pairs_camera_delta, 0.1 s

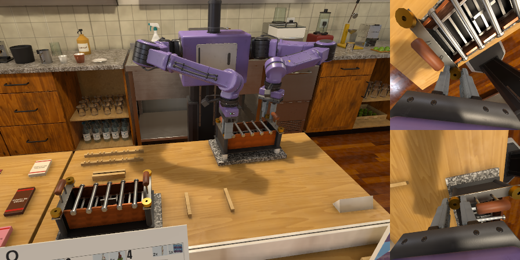R 124 12 987, 0 87 49, -16 -48 86, 26. L 327 -68 1127, 0 87 49, -79 -30 54, 25. Base. Camera 636, 0 -87 -49

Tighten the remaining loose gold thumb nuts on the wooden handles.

R: position x=-1 y=+0 z=+0 rotation rx=+0.0 ry=+10.4 rz=+5.9 grip=-9 | L: position x=+0 y=-1 z=-1 rotation rx=+0.0 ry=+10.4 rz=+5.9 grip=-8 | base forward=+0 left=+0 turn_left=+0.0
